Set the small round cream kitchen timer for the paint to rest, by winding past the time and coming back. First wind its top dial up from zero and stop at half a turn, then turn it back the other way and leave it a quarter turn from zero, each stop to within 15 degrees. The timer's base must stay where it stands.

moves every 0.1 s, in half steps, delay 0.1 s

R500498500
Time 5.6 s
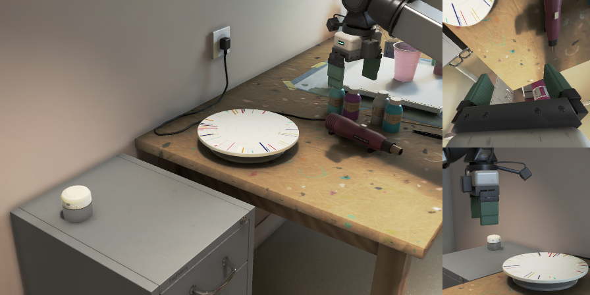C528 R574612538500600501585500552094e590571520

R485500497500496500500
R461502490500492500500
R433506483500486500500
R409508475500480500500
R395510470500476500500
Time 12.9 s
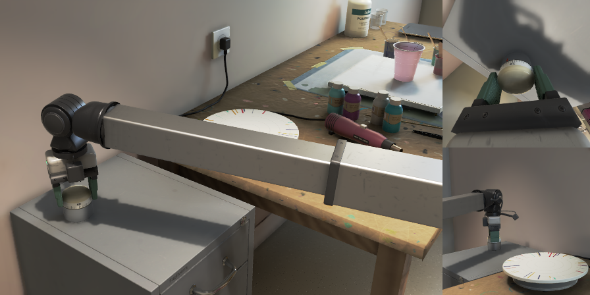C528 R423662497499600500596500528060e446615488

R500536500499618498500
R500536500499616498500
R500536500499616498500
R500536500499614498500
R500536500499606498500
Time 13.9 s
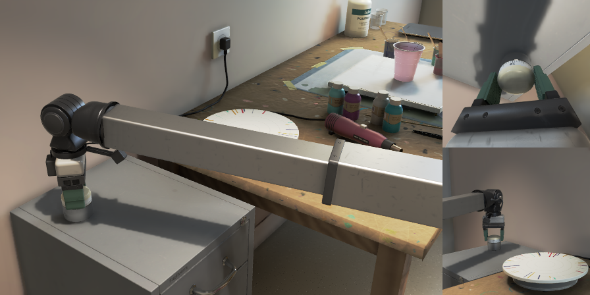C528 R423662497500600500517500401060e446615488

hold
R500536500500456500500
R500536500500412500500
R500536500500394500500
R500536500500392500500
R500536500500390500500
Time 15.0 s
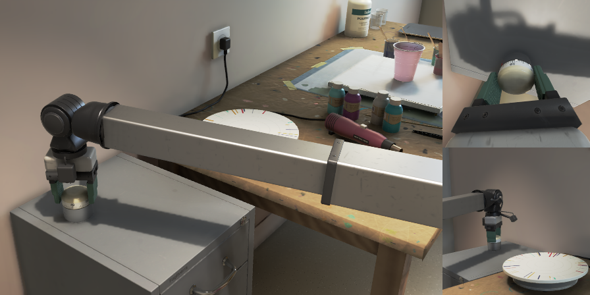C528 R423662497500600500599500513060e446616488

hold
hold
R500518500
R500504500500500500534
R500500500
hold
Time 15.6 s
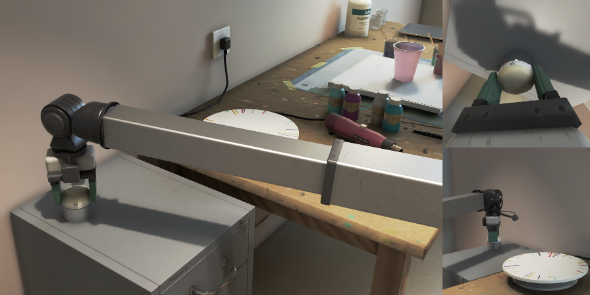C528 R423662497500600500598500517063e446615487

hold
R503492501
R503472501
R501448502
R501424502
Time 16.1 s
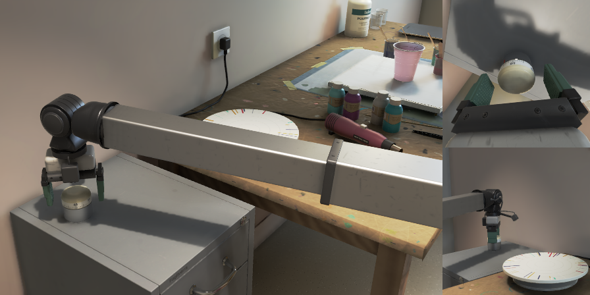C528 R423659496500600500598500517094e446611487

R501416502
R501428502
R501448502
R503472501
hold
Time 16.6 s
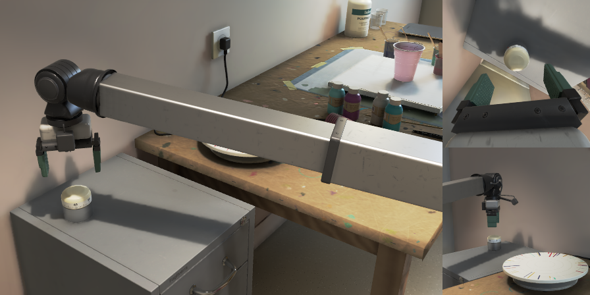C528 R423643497500600500598500517094e446597488

hold
hold
hold
hold
hold
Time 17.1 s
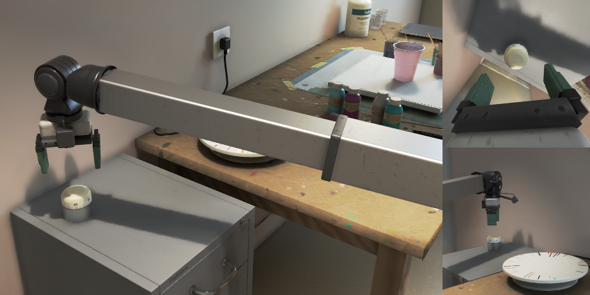C528 R423642497500600500598500517094e446597488

hold
hold
hold
hold
hold
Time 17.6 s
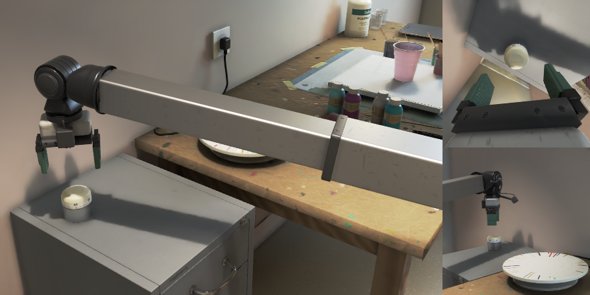C528 R423642497500600500598500517094e446597488

done
